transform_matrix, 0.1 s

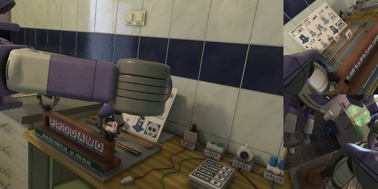R 425 -201 146, 22 13 -97, -51 86 0, 22, tips 15 27 124, 23 64 125, 7 64 125, -10 42 58. L 425 203 143, -1 0 -100, -94 35 1, 21, tips 15 -29 124, 24 -65 124, 6 -65 125, -10 -43 55. Base. Camera -95 -699 446, 79 58 -21, 61 -79 11
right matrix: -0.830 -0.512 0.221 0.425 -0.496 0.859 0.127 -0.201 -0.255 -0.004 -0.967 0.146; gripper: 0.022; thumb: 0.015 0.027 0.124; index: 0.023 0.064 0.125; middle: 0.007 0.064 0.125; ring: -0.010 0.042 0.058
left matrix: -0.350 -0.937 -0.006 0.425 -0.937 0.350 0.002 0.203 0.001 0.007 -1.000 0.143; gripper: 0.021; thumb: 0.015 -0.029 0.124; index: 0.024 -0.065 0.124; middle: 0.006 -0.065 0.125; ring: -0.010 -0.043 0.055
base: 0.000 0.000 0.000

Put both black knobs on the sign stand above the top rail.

right matrix: -0.941 -0.230 0.249 0.425 -0.223 0.973 0.055 -0.201 -0.255 -0.004 -0.967 0.146; gripper: 0.007; thumb: 0.016 0.036 0.122; index: 0.023 0.061 0.124; middle: 0.007 0.061 0.124; ring: -0.010 0.041 0.059
left matrix: -0.656 -0.755 -0.007 0.424 -0.755 0.656 -0.005 0.202 0.008 0.002 -1.000 0.141; gripper: 0.006; thumb: 0.016 -0.044 0.120; index: 0.023 -0.059 0.123; middle: 0.006 -0.058 0.122
